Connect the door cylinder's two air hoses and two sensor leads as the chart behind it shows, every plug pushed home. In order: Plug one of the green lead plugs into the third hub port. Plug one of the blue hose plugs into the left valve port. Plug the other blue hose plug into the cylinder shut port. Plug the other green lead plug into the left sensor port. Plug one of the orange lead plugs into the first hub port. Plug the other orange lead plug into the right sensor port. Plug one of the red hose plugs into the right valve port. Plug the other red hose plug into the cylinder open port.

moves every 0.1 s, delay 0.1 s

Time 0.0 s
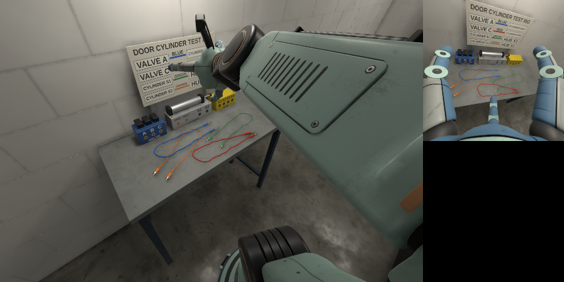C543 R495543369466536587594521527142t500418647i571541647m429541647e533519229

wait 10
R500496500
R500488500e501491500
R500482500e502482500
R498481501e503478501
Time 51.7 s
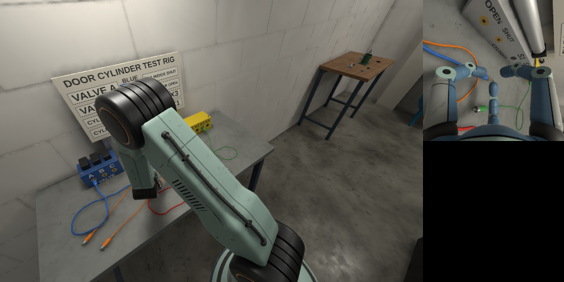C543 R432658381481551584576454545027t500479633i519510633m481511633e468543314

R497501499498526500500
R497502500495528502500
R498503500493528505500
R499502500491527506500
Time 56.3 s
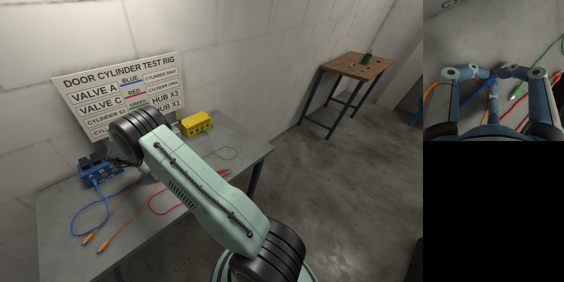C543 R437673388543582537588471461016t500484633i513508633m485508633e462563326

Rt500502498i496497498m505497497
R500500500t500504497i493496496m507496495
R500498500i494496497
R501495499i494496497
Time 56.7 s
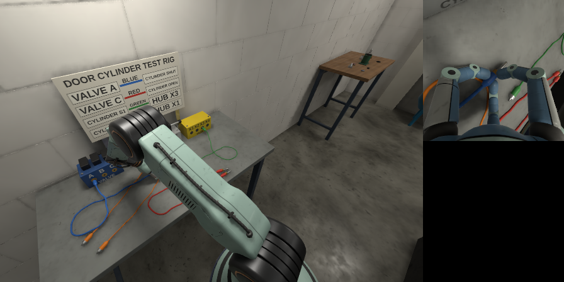C543 R438673388544582537587471461013t500485632i512507632m487508633e462563326

R502491497
R504486495i497498498
R505485494
R504488495
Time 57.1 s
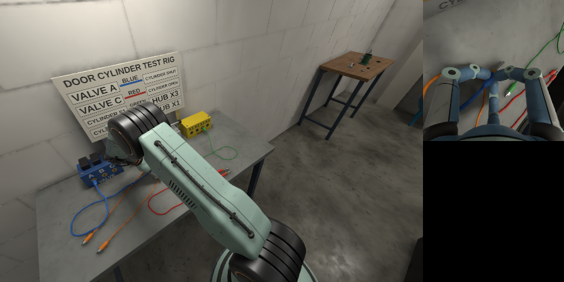C543 R439669386544582537588471461010t500486633i508505631m487508633e463559324

R503492496500500500500
hold
hold
R500500500
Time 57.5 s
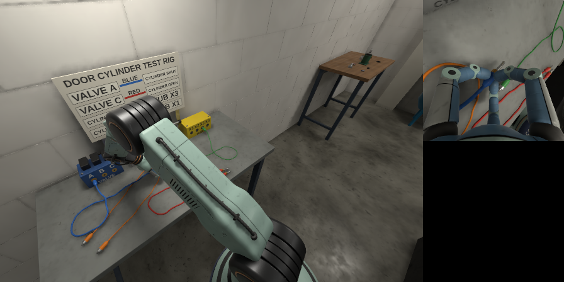C543 R440666385543582537588471462010t500486633i508504630m487508633e464555323

hold
hold
R501498499502497499500
R502496497503493497500t500504497i499500500m506495496
R503494495506487496500
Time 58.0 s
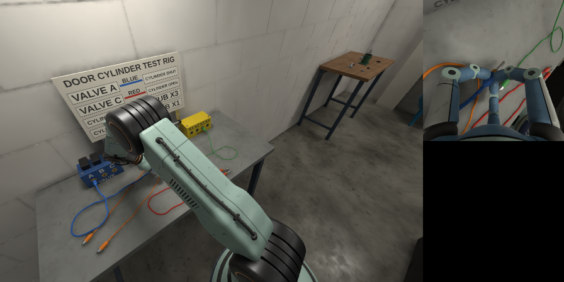C543 R440665384543581539588471463010t500486633i508504630m487508633e464555322

R504492495508482495500
R503491495508479495500
R503491496507477495500
R502492497506476496500
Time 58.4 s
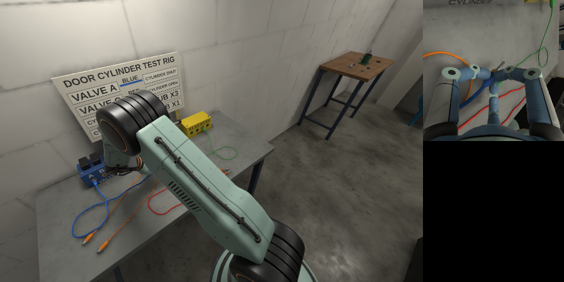C543 R441662383537573557593467482010t500486633i508505630m487508633e465549317

R500493498505476498500
R499494499504476499500
R498495501502475500500
R496497503501475501500
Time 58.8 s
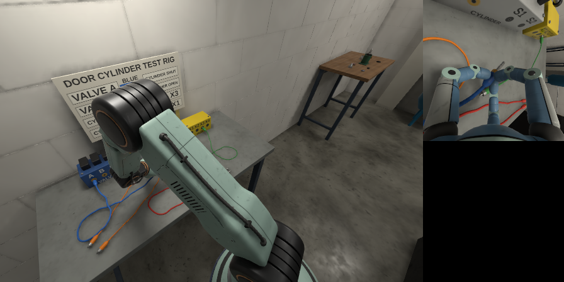C543 R441658383516567573592464514010t500486633i508505630m487508633e469542313

R495498505499477502500t500505497i499499500m507495495
R493500507498478502500t500506496m508494494
R492501509497478501500i498498499
R491503510497479501500
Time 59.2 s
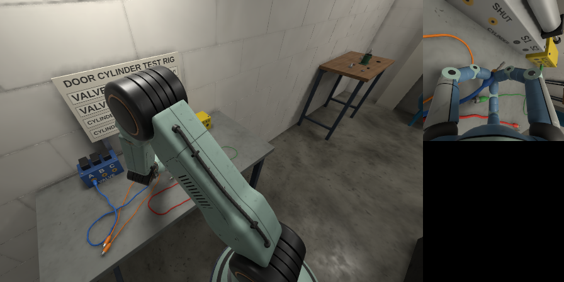C543 R438658384488567573582466545010t500486633i508505630m487508633e476537315

R490504511496480500500
R488506512496480499500
R488507514497480498500
R488508514498481496500
